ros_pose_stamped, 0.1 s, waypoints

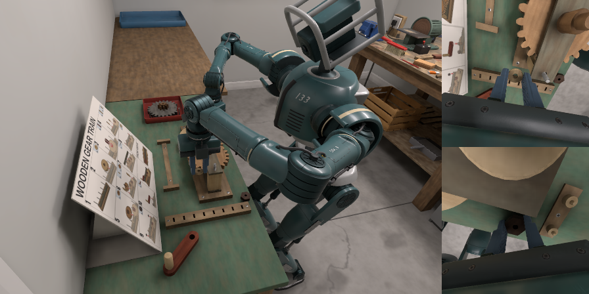R 327 -248 14, -1 0 -100, 50 -86 0, 29. L 460 135 130, 1 -1 -100, -100 0 -1, 25. Base. Camera 569 712 694, -22 -74 -63, -97 25 4
right_pose: {position: {x: 0.3275, y: -0.2482, z: 0.0136}, orientation: {x: -0.965, y: -0.261, z: 0.003, w: 0.000}}
right_gripper: {position: 0.0295}
left_pose: {position: {x: 0.4597, y: 0.1353, z: 0.1299}, orientation: {x: -0.708, y: 0.706, z: -0.006, w: 0.002}}
left_gripper: {position: 0.0246}
base: {forward: 0.0000, left: 0.0000, turn_left: 0.000}

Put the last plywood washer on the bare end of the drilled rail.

right_pose: {position: {x: 0.3275, y: -0.2483, z: 0.0139}, orientation: {x: -0.966, y: -0.259, z: 0.002, w: 0.004}}
right_gripper: {position: 0.0182}
left_pose: {position: {x: 0.4156, y: 0.1262, z: 0.1612}, orientation: {x: -0.705, y: 0.709, z: -0.005, w: -0.001}}
left_gripper: {position: 0.0143}
base: {forward: 0.0003, left: -0.0004, turn_left: 0.001}
